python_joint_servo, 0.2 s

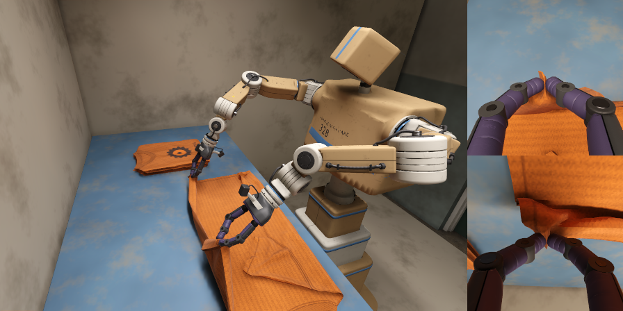R joints 102 17 -119 69 -52 -4 55, 603 -221 74, 47 0 -88, -1 100 0, 0, tips 0 -7 146, 0 10 147. L joints 110 31 -118 95 -45 -32 -122, 621 247 169, 78 1 -62, 1 -100 -1, 0, tips 0 8 147, 0 -8 148. Torso joints 454. Base. Camera 774 695 662, -32 -82 -47, -94 34 4
right.servo_j([1.787, 0.300, -2.078, 1.209, -0.913, -0.077, 0.953])
right.gripper.move(0.000)
right.move_thumb(0.000, -0.007, 0.146)
right.move_index(0.000, 0.010, 0.147)
left.servo_j([1.913, 0.543, -2.053, 1.651, -0.793, -0.565, -2.133])
left.gripper.move(0.000)
left.move_thumb(0.000, 0.008, 0.147)
left.move_index(0.000, -0.008, 0.148)
torso.move(0.454)
base.move(0.000, 0.000, 0.000)

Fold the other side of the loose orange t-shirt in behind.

right.servo_j([1.791, 0.312, -2.074, 1.244, -0.916, -0.099, 0.967])
right.move_thumb(0.000, 0.020, 0.128)
right.move_index(0.000, -0.032, 0.117)
left.servo_j([1.917, 0.562, -2.055, 1.712, -0.803, -0.611, -2.106])
left.move_thumb(0.000, -0.009, 0.139)
left.move_index(0.000, 0.016, 0.135)
